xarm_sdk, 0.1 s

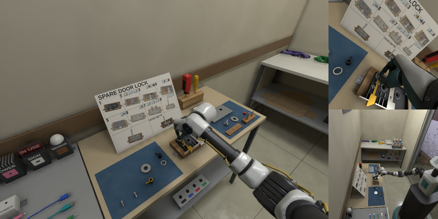R 533 -513 878, 1 2 -100, 97 -24 0, 0, tips 15 38 124, 16 56 126, 6 44 67, -10 41 59, -21 40 54. Base. Camera 234 -66 1452, 52 -59 -61, -76 -65 -3
arm.set_servo_cartesian([532.6, -512.6, 878.4, 179.8, -1.4, 76.2])
arm.set_gripper_position(0)
arm.move_thumb(15.0, 37.6, 124.2)
arm.move_index(16.1, 56.3, 125.9)
arm.move_middle(6.4, 44.0, 67.1)
arm.move_ring(-9.8, 41.5, 59.3)
arm.move_little(-21.2, 40.4, 53.8)
base.move(0.0, 0.0, 0.0)

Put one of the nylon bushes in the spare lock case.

arm.set_servo_cartesian([511.9, -548.2, 874.0, 179.9, -1.7, 76.1])
arm.move_thumb(15.9, 43.0, 122.6)
arm.move_index(17.1, 50.3, 124.1)
arm.move_middle(6.4, 44.0, 67.2)
arm.move_ring(-9.8, 41.5, 58.4)
arm.move_little(-21.6, 40.2, 53.2)
base.move(0.0, -0.1, 0.0)
